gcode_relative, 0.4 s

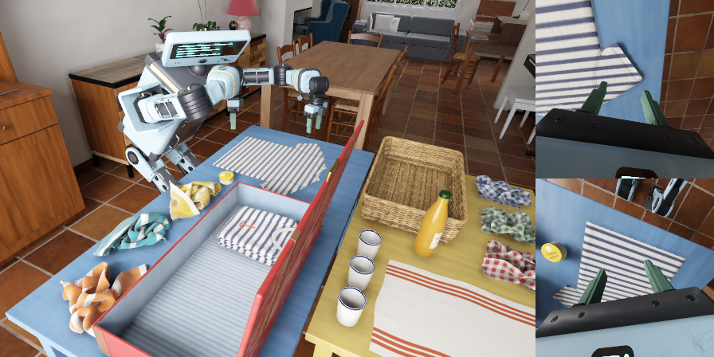R 342 -39 160, 0 -1 -100, -55 83 0, 66. L 628 221 102, 0 0 -100, 31 95 0, 60. Base. Camera 1039 -1194 740, -34 77 -54, 90 43 4

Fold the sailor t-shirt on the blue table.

T1 G91 G1 X-3.9 Y72.7 Z-38.6 A0.1 B0.0 C4.3 S37.6
T2 G91 G1 X2.6 Y2.9 Z-11.8 A-0.1 B-0.4 C1.7 S42.3
